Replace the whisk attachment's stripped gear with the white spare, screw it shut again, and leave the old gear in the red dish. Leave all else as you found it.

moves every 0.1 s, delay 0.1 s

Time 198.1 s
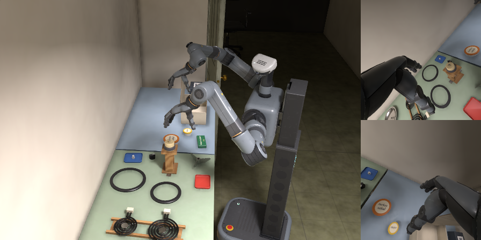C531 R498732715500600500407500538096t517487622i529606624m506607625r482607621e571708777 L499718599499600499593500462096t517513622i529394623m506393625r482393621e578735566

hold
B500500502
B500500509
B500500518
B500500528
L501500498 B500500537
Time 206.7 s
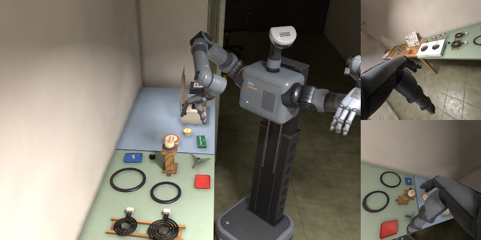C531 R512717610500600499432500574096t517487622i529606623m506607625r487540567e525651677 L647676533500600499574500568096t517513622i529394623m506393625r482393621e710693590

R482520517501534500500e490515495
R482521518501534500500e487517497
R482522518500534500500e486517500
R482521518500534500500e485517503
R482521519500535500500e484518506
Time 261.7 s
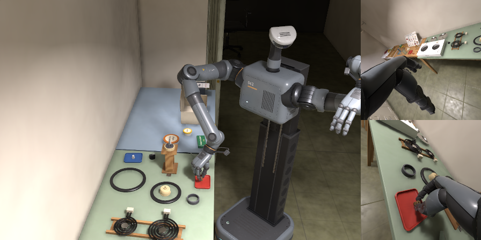C531 R525804608500600500417500444000t517535624i524557625m506544568r487542561e509691672 L647676533500600499574500568096t517513622i529394623m506393625r482393621e711693590

R502504500
R501504500
R500504500
R500504500
R500504500t500504499m500500501
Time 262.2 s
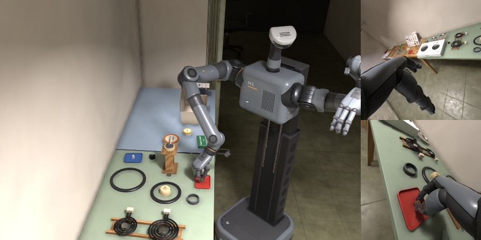C531 R526806608500600500417500444000t517535624i524557625m506544568r487542561e509693671 L647676533500600499574500568096t517513622i529394623m506393625r482393621e711693590

R500504501
R500499501
R500498500
hold
hold
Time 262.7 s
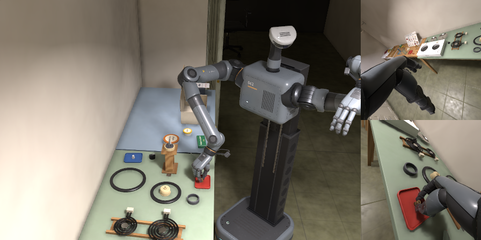C531 R526806608500600500417500444000t516535624i524557625m506544569r487542561e509693671 L647676533500600499574500568096t517513622i529394623m506393625r482393621e711693590

hold
hold
Rt501503499i500497498
Rt500501500i500499500
Rt500499500i500501500
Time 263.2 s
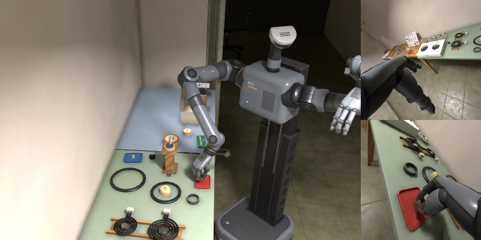C531 R526806608500600500417500444000t516534624i524557625m506544569r487542561e509693671 L647676533500600499574500568096t517513622i529394623m506393625r482393621e711693590

Rt500499500i500501500
Rt500498500i500502500
Rt500497500i500503500
Rt501494500i501507500m500500501r500500501
Rt501493500i501508500m500500503r500499503
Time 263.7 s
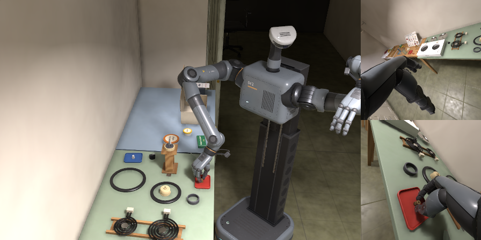C531 R526806608500600500417500444006t516531624i525561625m506544569r487542561e509693671 L647676533500600499574500568096t517513622i529394623m506393625r482393621e711693590

Rm500500505r500499504
Rr500499504
Rm500500503r500499503
hold
R500498501r500500501
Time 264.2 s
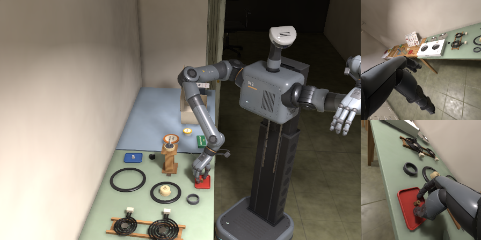C531 R526806608500600500417500444014t517525624i525568625m506544574r487540566e509693671 L647676533500600499574500568096t517513622i529394623m506393625r482393621e711693590

R500491501r500500501
R500482500
R499473500500501500500
R497466502500502500500
R493458504500503500500
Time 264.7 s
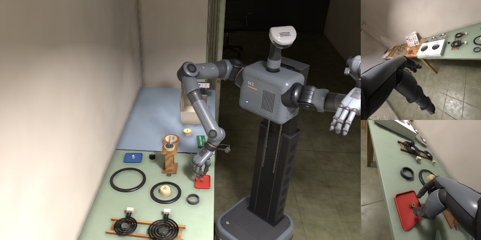C531 R525795609500600500417500445014t517525624i525568625m506544574r487540567e508685675 L647676533500600499574500568096t517513622i529394623m506393625r482393621e711693590

R488453507500504500500
R481453511500504500500
R476457515500504500500
R469461518501505500500
R465467520501505499500
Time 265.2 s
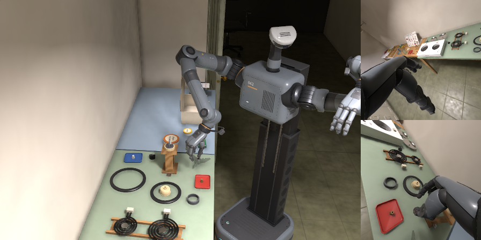C531 R514771615500600500412499452014t517525624i525568625m506544574r487540567e507670693 L647676533500600499574500568096t517513622i529394623m506393625r482393621e711693590

R462473522500505499500
R460478523500506500500e502492539
R457482525501506500500e503495536
R456487526501506500500e503500534
R455492526500506500500
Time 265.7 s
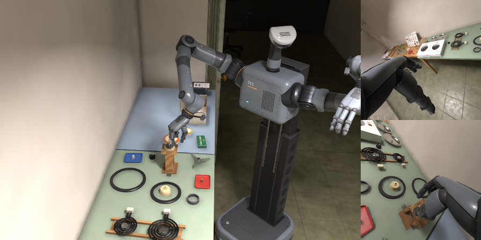C531 R491759628501600500408501461014t517525624i525568625m506544574r487540567e507667715 L647676533500600499574500568096t517513622i529394623m506393625r482393621e711693590

R454496526500506500500
R455500526500506501500
R455503526500506501500
R455507526500506500500
R455511526500506500500e499507507
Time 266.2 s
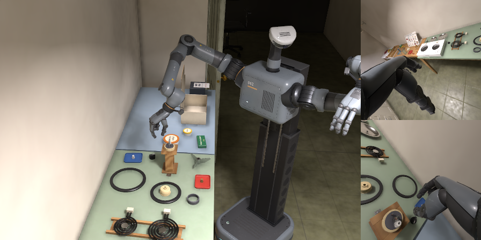C531 R468759641500600500404500471014t517525624i525568625m506544574r487540567e508670726 L647676533500600499574500568096t517513622i529394623m506393625r482393621e711693590

R457515525500506501500e498506502
R457519525500506501500e496509498
R459524524500505500500
R463527522500505500500
R467532520500505501500
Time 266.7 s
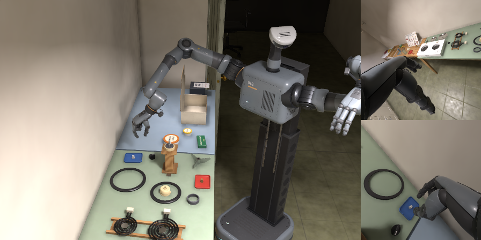C531 R443771655501600500402501482014t517525624i525568625m506544574r487540567e506677726 L647676533500600499574500568096t517513622i529394623m506393625r482393621e710693590

R471536517500505501500e490523489
R478537512500504500500
R485536508500503500500
R492530504
R497525502500501501500
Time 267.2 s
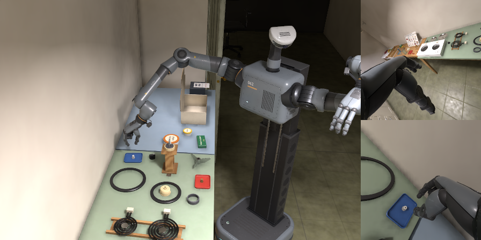C531 R432790661501600500401501489014t517525624i525568625m506544574r487540567e501688719 L647676533500600499574500568096t517513622i529394623m506393625r482393621e711693590

R499517500
R500512500500501501500
hold
R500502500
hold
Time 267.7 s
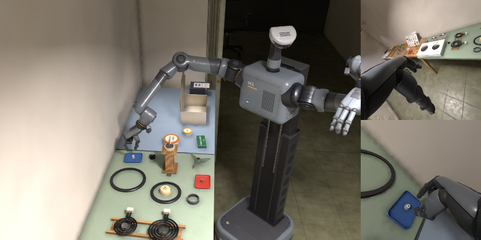C531 R431796661500600500400500490014t517525624i525568625m506544574r487540567e500691716 L647676533500600499574500568096t517513622i529394623m506393625r482393621e711693590

hold
R501500500
hold
hold
R500501500
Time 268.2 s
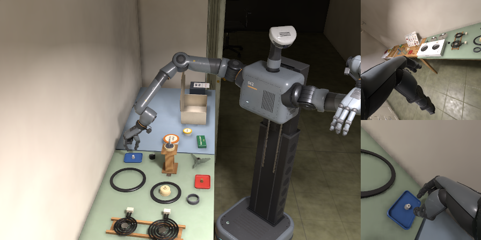C531 R432796661500600500400500490014t517525624i525568625m506544574r487540567e500691716 L647676533500600499574500568096t517513622i529394623m506393625r482393621e711693590

R502506497
R504513494
R504518494
R502519496
R501516499
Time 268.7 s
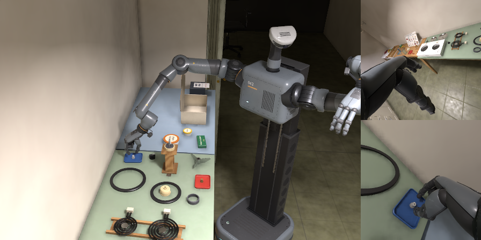C531 R433802659500600500400500490014t517525624i525568625m506544574r487540567e500694713 L647676533500600499574500568096t517513622i529394623m506393625r482393621e711693590

R501511500
R500506501
R500502500
hold
hold
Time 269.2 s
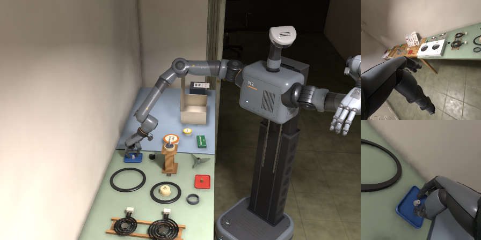C531 R433807659500600500400500490014t517525624i525568625m506544574r487540567e499697711 L647676533500600499574500568096t517513622i529394623m506393625r482393621e711693590

hold
R500500500t500506500i500493500
hold
Rt500506500i500493500
Rt499505499i499492499
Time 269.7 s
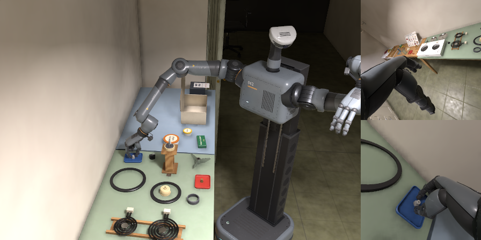C531 R433807659500600500400500490006t517531624i525561626m506544574r487540567e499698711 L647676533500600499574500568096t517513622i529394623m506393625r482393621e711693590

Rt499505500i499493500
Rt500505500i500493500
Rt501500500i500498499
Rt501504498i499494497m500500499r500500499
Rt501507497i499493496m500500497r500500497
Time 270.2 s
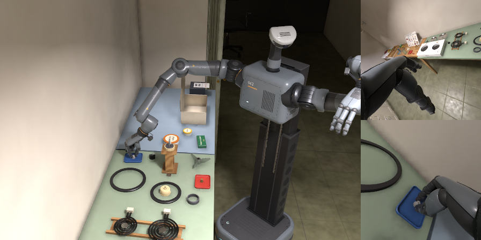C531 R433807659500600500400500490001t516532624i524556625m506544574r487540567e499697711 L647676533500600499574500568096t517513622i529394623m506393625r482393621e711693590

hold
R500496500t501508498i499493498m500500497r500500497
R500487500m500500497r500500497
R504478498500501500500t502507499m500500497r500500497
R510471495500504500500i499492497m500500497r500500497
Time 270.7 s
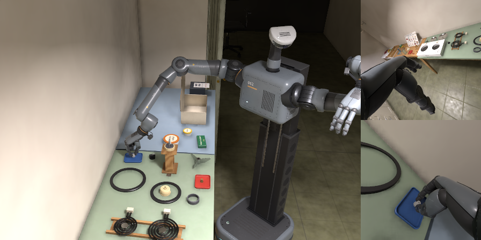C531 R433803659500600500400500490000t515534623i524556625m506544570r487540562e499696712 L647676533500600499574500568096t517513622i529394623m506393625r482393621e711693590

R518466491500506500500
R526463487500508499500t503507498m500500497r500501497e505474506
R531462484500509499500e506473503
R534463483500511500500
R535464482500512500500m500501498r500501499
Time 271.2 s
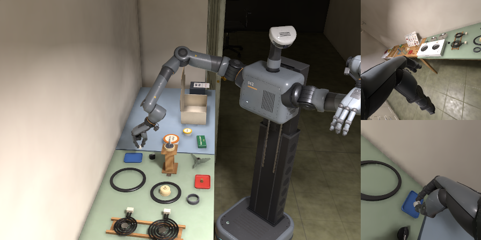C531 R446784653500600500400500504000t516534623i524555625m506544566r487541558e502683716 L647676533500600499574500568096t517513622i529394623m506393625r482393621e711693590

R536466481500512499500
R537467480501512499500
R539468480501512499500
R540470479500511499500
R540473479500510499500
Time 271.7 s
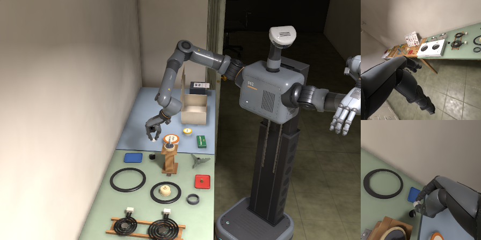C531 R468764642500600499404500528000t516534623i524555625m506545564r487542558e505672712 L647676533500600499574500568096t517513622i529394623m506393625r482393621e710693590

R539477480501509499500
R536484481501508500500e504489477
R527497485500505500500
R515512492500503499500
R506518497
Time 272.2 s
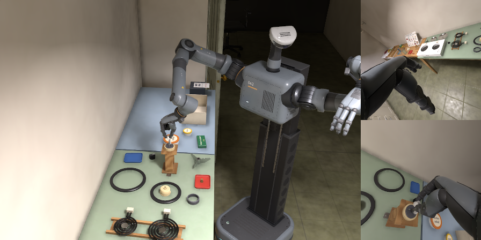C531 R484758634499600500408500539000t516534623i524555625m506545564r487542558e506668704 L647676533500600499574500568096t517513622i529394623m506393625r482393621e711693590

R501516499
R499510500
R500504501
hold
hold
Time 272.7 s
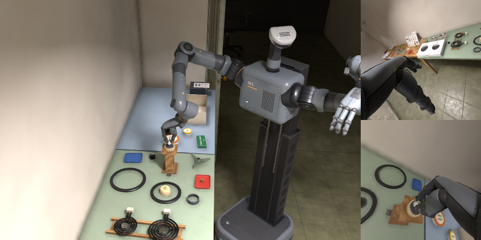C531 R485764633500600500408500539000t516534623i524555625m506545564r487542558e505671700 L647676533500600499574500568096t517513622i529394623m506393625r482393621e711693590

R500500500
hold
hold
R499501500500499500500
R499503501500497500500
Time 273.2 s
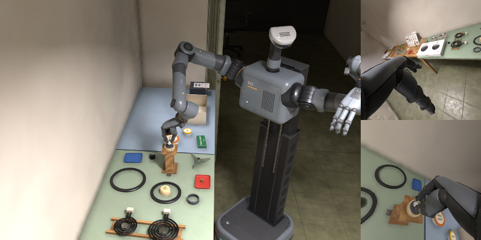C531 R485764633500600500408500539000t516534623i524555625m506545564r487542558e505671700 L647676533500600499574500568096t517513622i529394623m506393625r482393621e711693590

R499504502500496500500
R499505502
R499505501500499500500
R500505500
R500505500
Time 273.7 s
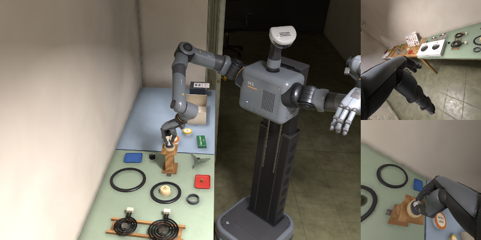C531 R484766634500600500406500535000t516534623i524555625m506545564r487542558e505672701 L647676533500600499574500568096t517513622i529394623m506393625r482393621e711693590

R500505500
R500505500
R500505500
R500505500
R500504500
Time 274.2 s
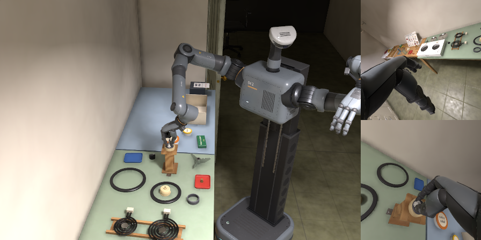C531 R484769634500600500406500535000t516534623i524555625m506545564r487542558e504673700 L647676533500600499574500568096t517513622i529394623m506393625r482393621e711693590

R500503500
R500504500
R500500500
hold
hold
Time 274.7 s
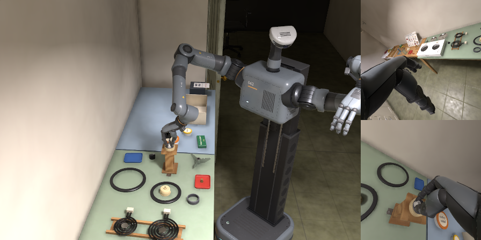C531 R485770634500600500406500535000t516533623i524555625m506545564r487542558e504674700 L647676533500600499574500568096t517513622i529394623m506393625r482393621e711693590

hold
hold
hold
Rt502504499i500496499
Rt500501500i500499500
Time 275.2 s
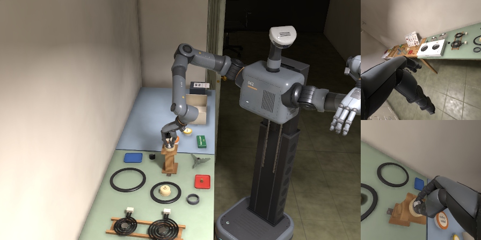C531 R484770634500600500406500535000t516533623i524555625m506545564r487542558e504674700 L647676533500600499574500568096t517513622i529394623m506393625r482393621e711693590

Rt500499500i500501500
Rt500498500i500501500
Rt500498500i500502500
Rt500497500i500503500
Rt501493500i501510500m500499503r500499503
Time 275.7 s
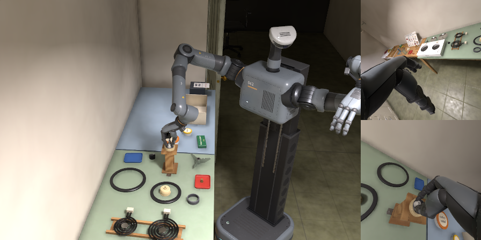C531 R484770634500600500406500535004t516531624i524557625m506545564r487542558e504674700 L647676533500600499574500568096t517513622i529394623m506393625r482393621e711693590

Rm500500506r500499505
Rt501497500m500500506r500498506
Rt500499500m500500506r500499506
Rm500499505
hold
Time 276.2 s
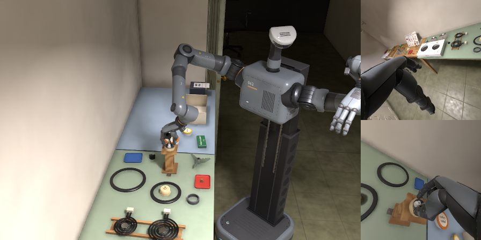C531 R484770634500600500406500535014t517525624i525567625m506544572r487540565e504674700 L647676533500600499574500568096t517513622i529394623m506393625r482393621e711693590

R500496501
R500488501m500500501r500500501
R500481500
R500477499
R499480490500498500500
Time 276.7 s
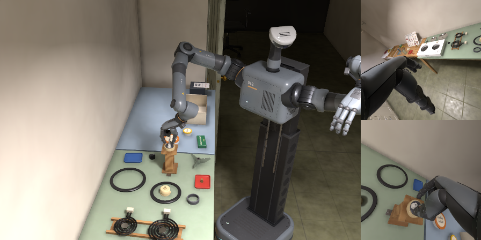C531 R484764634500600500406500535014t517525624i525567625m506544575r487540567e505672702 L647676533500600499574500568096t517513622i529394623m506393625r482393621e711693590

R498491474500497500500
R496506461501496500500
R495518455501494500500
R495525454500493500500
R496530456499493501500
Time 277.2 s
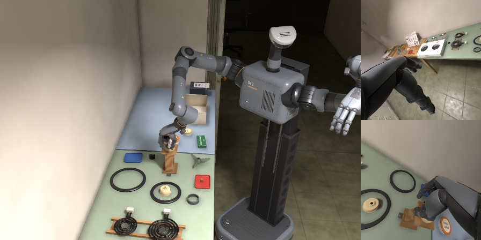C531 R483767614501600501404500527014t517525624i525567625m506544575r487540567e506677686 L647676533500600499574500568096t517513622i529394623m506393625r482393621e711693590

R496532458499493501500
R496534461499492500500
R496534465499493500500
R497534470499494501500
R497531476499495501500
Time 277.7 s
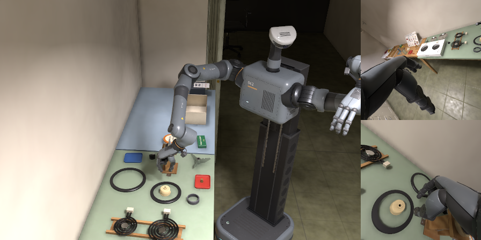C531 R481785593500600501401500514014t517525624i525567625m506544575r487540567e511693667 L647676533500600499574500568096t517513622i529394623m506393625r482393621e711693590

R498527484
R499522492499498500500
R499516497
R499510500
hold
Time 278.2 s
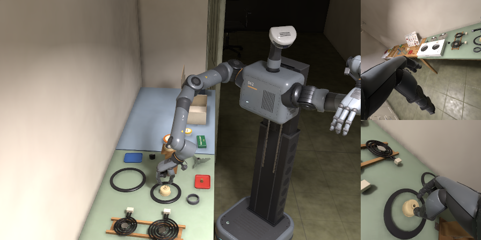C531 R480795588501600500401501511014t517525624i525567625m506544575r487540567e514701662 L647676533500600499574500568096t517513622i529394623m506393625r482393621e711693590

hold
hold
Ri500502500
Rt500493502i501511502m500501510
Rt500479502i502524502m500511531
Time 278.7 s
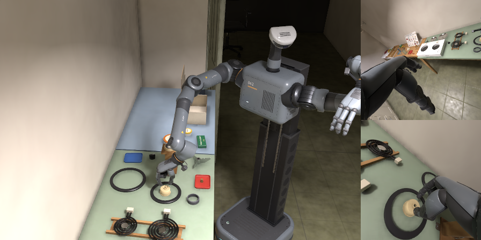C531 R480796588500600500401500511015t517525624i525568625m506544575r487540567e514702662 L647676533500600499574500568096t517513622i529394623m506393625r482393621e710693590

Rt500468499i503532499m500539546
Rt501469497i503528496m500554540
Ri502517496m500547521
Rm500529503
Rt500497499m500515499
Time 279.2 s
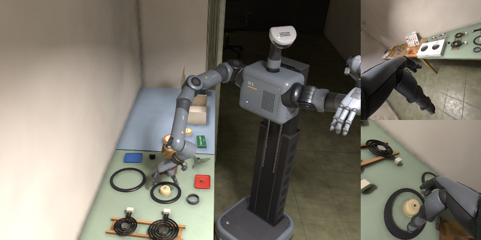C531 R480795588500600500401500511096t517488622i529605624m506596626r487540567e514702662 L647676533500600499574500568096t517513622i529394623m506393625r482393621e711693590

hold
hold
hold
R500508501t500505502i499491502m500495500
R501516501t500510502i499485501m500489500
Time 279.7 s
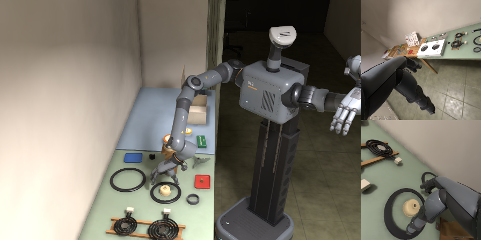C531 R480796588500600500401500511096t517487622i529606623m506607625r487540567e514702662 L647676533500600499574500568096t517513622i529394623m506393625r482393621e711693590

R501520501t500512502i499485501m500489500
R500521500t500512501i499490500m500489500
R500517500m500489500
R500510501i500496500m500490500
R500505500t499504498i500497500m500495500
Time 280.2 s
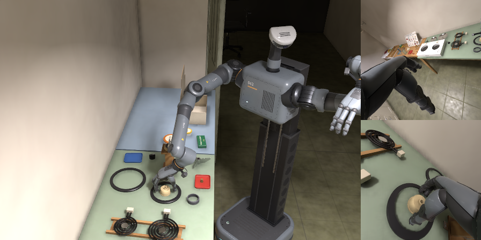C531 R481806589501600500401501511070t517503625i527588625m506590625r487540567e517709660 L647676533500600499574500568096t517513622i529394623m506393625r482393621e711693590

R500502500t499498500i500501500m500499500
Rt500503500i500498500m500497500r500500499
Rt500501500i500499500m500499500r500501500
Ri500498500
Rt500502500r500500501
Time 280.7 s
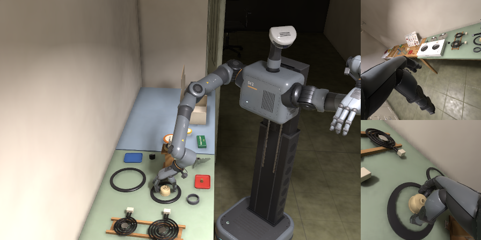C531 R481807589500600500401500511064t517505624i527586625m506585625r487541566e517710660 L647676533500600499574500568096t517513622i529394623m506393625r482393621e711693590

Rt500503500
Rt500502500i500499500m500498500r500500499
Rt500500499i500498500m500497500r500500499
Rt500503500i500496500m500495500
Rt500504500m500495500r500500501
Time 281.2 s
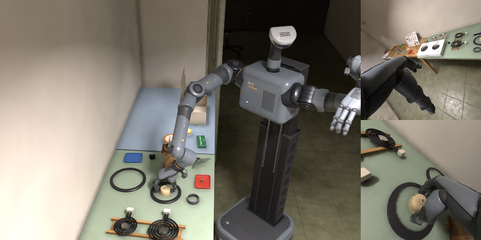C531 R481806589500600500401500511060t517507624i527584625m506583625r487540566e517710660 L647676533500600499574500568096t517513622i529394623m506393625r482393621e711693590

Rt500505500i500496500m500495500
Rt500504500i500495500m500495500
Rt500504500m500494500
Rt500504500i500495500m500494500
Rt500504500i499494500m500494500
